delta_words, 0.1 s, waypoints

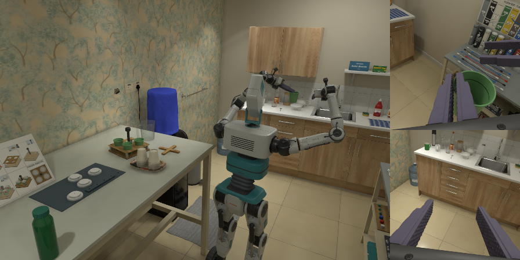R 915 461 2001, 18 41 89, 98 0 -20, 76. L 739 430 2078, 90 44 5, 21 -33 -92, 6. Base. Camera 1920, 1 34 94, 100 -2 0

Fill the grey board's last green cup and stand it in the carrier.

R left 1 tipaway 0 L left 1 up 1 near 2 tipaway 0 close 6 B548499485
